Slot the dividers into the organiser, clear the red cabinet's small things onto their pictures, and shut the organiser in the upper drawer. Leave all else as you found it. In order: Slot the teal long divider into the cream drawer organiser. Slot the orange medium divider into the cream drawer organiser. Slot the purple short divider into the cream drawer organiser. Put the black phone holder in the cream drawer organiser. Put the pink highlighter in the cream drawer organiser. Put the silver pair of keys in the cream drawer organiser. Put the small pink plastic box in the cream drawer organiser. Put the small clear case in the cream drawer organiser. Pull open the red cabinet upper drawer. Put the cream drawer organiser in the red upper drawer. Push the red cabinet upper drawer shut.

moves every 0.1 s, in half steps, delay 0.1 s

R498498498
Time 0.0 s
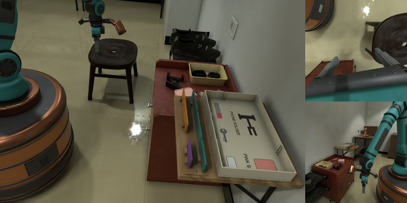C539 R427673586500600500486500599110

E509510
E533534
R500496500 E565568
E595600
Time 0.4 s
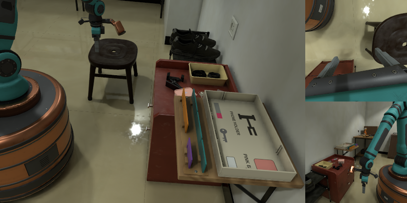C539 R426673586500600500486500599110

E615622
E619626
E607613
E580584
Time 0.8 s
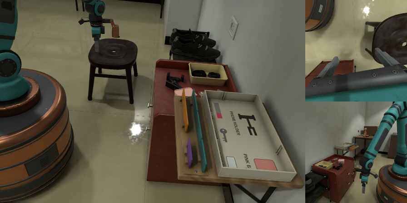C539 R427673586500600500486500599110

hold
hold
hold
hold
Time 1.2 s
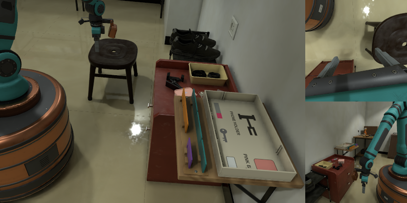C539 R427673586500600500486500599110

hold
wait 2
R498480498
R500456498
R507420493
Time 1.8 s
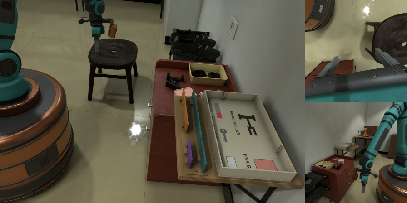C539 R427672586500600500486500599110

R518392484
R541376467500502500500
R564374451
R588390434500504500500
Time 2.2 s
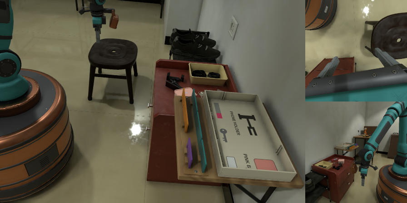C539 R431655583500600500486500599110

R606406422500504500500
R617422411500504500500
R625430407500504500500
R626436406498504498500
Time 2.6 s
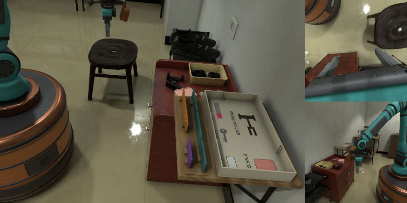C539 R448640570499600501488499599110

R627438406498504498500
R627438405498504498500
R626438404498504498500
R628436406498504498500
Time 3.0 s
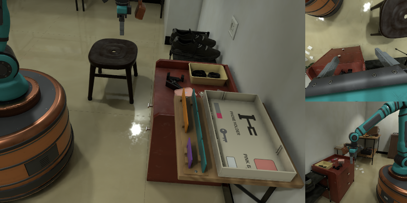C539 R468630556500600501491499600110

R627436405498506500500
R628438404
R628438405498504500500
R629438406500504498500
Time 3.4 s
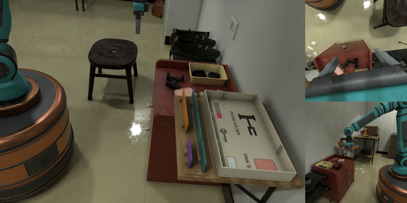C539 R486621542499600501493499600110

R628438406500504498500
R628438405500504498500
R627438404498504498500
R626438406498504498500
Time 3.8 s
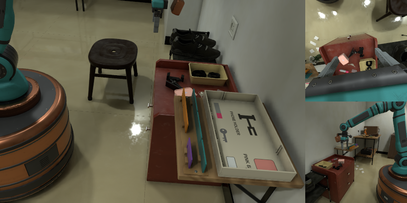C539 R510610526500600501496499600110

R626438405498506500500
R625438406
R626438407498504500500
R624438410500504498500
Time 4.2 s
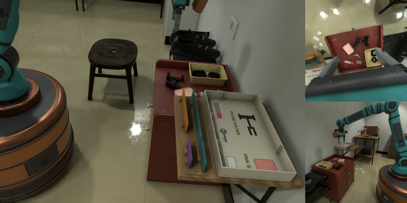C539 R530600510499600501498499600110

R617442414500504498500
R603448423500504498500
R586456434
R564466452498502500500
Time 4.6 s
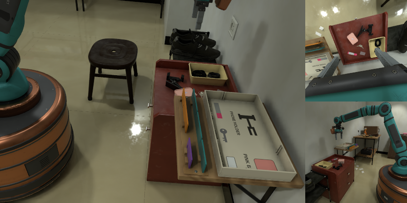C539 R549591497500600501501499600110

R546476466498502500500
R526484480
hold
hold
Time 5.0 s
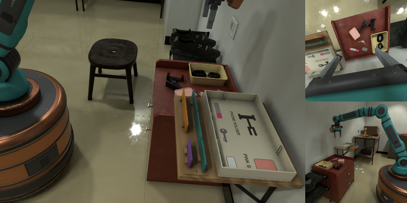C539 R556587491500600500502500600110

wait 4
R496496502
hold
hold
hold
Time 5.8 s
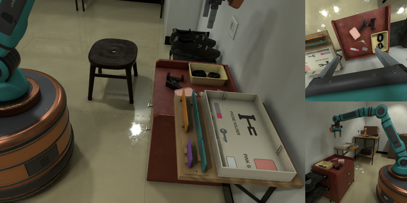C539 R557587491500600500502500600110

hold
B500497499
B499488495
B497474490
B496461484
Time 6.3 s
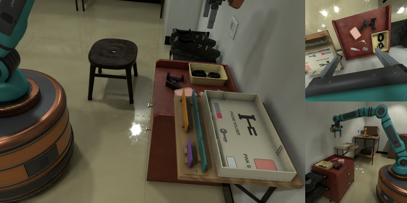C539 R557587489500600500502500600110

B495450480
B494443477
B493439476
B493438475
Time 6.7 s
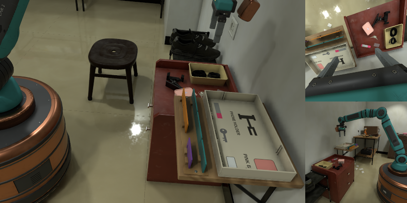C539 R558587455500600500508500600110

B493441476
B494446478
B495455481
B497466486
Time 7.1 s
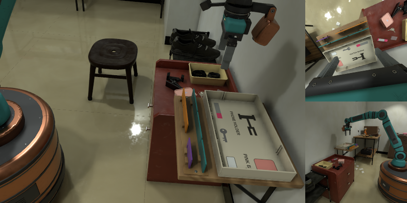C539 R556587414500600500515500599110

B498480491
hold
hold
hold
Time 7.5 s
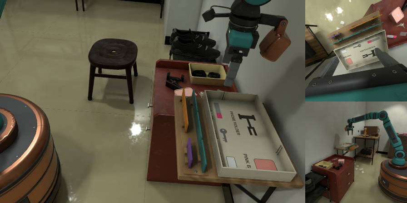C539 R555587397500600500518500598110

hold
hold
hold
R496508501500512500493
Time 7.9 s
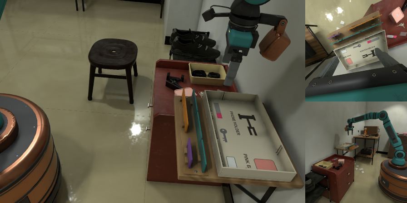C539 R555587397500600500518500598110

R492520501500526500476
R486538503500548500500
R482552502500566500483
R480564502500580500500
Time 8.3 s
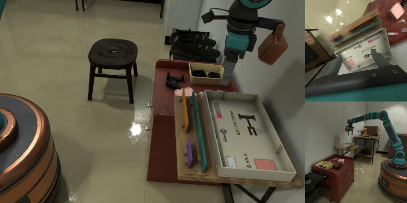C539 R554590398500600500530500596086

R477570503500586500482
R477572504499588498500
R475572504499590498483
R476572504499590499500
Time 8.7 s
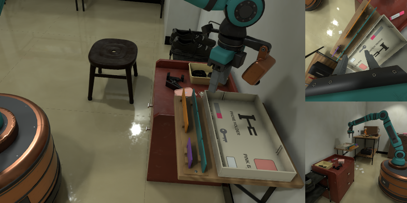C539 R551601398500600500569500572051

R478572502500588500487
R479568504500582500500
R481562503500572500493
R482560503500560500500
